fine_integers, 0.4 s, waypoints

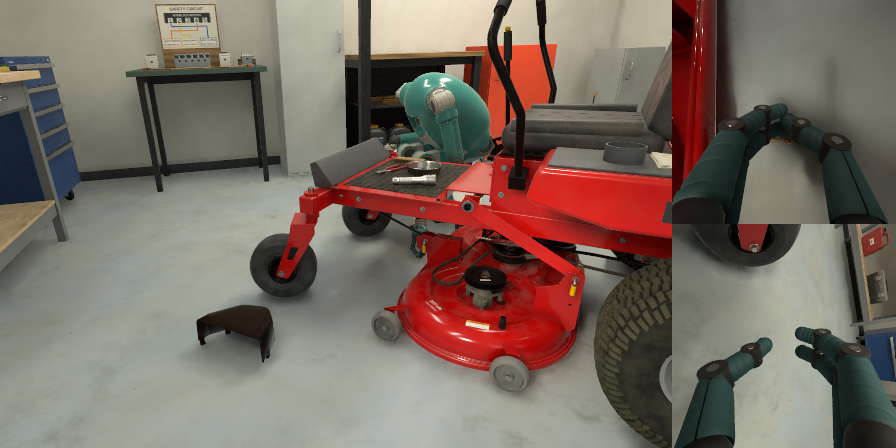R 402 -125 290, 75 35 -57, 64 -15 75, 25, tips 0 -22 145, 12 20 146, -12 20 146. L 385 534 20, 30 57 -76, 53 -77 -36, 0, tips 0 4 144, 12 -4 146, -12 -5 146. Base. Camera 1206 2274 947, -22 -90 -37, -97 24 -3
40231,-12482,28963,17744,17981,12475,2459,0,-2155,14518,1152,2009,14607,-1152,2019,14639,38539,53370,1976,-24731,-6164,-6181,0,0,428,14445,1152,-425,14620,-1151,-513,14624,0,0,0

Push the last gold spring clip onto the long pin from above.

40234,-12480,28960,17744,17982,12472,2459,0,-2155,14518,1151,2009,14607,-1152,2019,14639,35690,49593,1930,-24742,-6166,-6167,0,0,256,14366,1152,-324,14609,-1151,-271,14509,9,-17,0
